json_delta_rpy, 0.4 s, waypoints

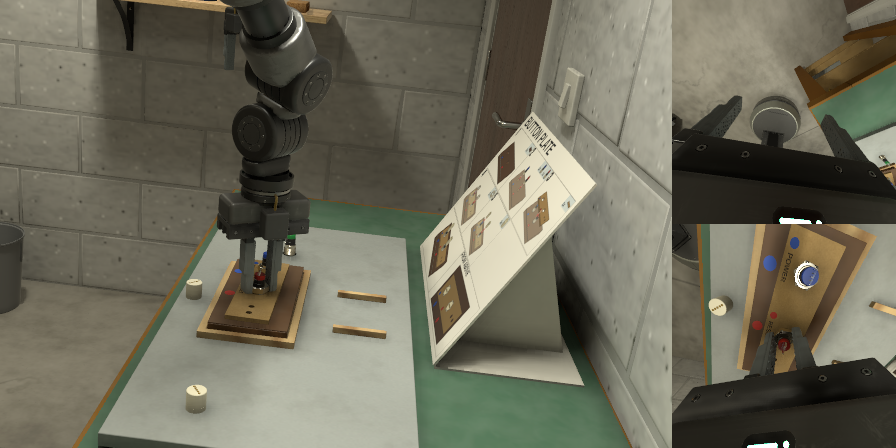R 275 -550 58, 0 0 -100, 97 -24 0, 23. L 650 55 221, 0 0 -100, 0 -100 0, 110. Base. Camera -313 -1330 498, 64 69 -34, 76 -64 11

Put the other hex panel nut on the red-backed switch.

{"right": {"position": {"x": -0.9, "y": -0.1, "z": -5.2}, "rotation": {"roll": 0.1, "pitch": 0.1, "yaw": -53.5}, "grip": 0.12}, "left": {"position": {"x": 0.8, "y": -1.6, "z": -0.6}, "rotation": {"roll": 0.1, "pitch": 0.0, "yaw": 0.0}}, "base": {"forward": -0.1, "left": 0.0, "turn_left": 0.0}}
